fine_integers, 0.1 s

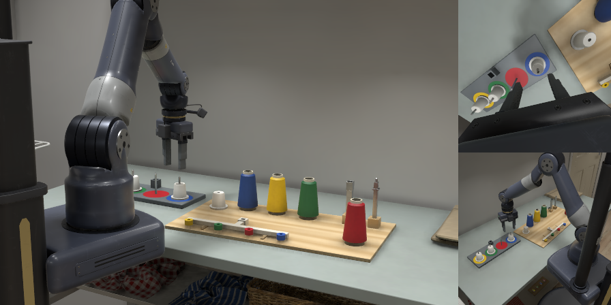R 482 219 116, 0 0 -100, -9 -100 0, 55. Camera -758 -1106 544, 73 65 -21, 67 -74 0
48243,21869,11630,-31361,1416,38,5541

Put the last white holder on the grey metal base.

49181,16804,11361,-31253,3056,46,5541
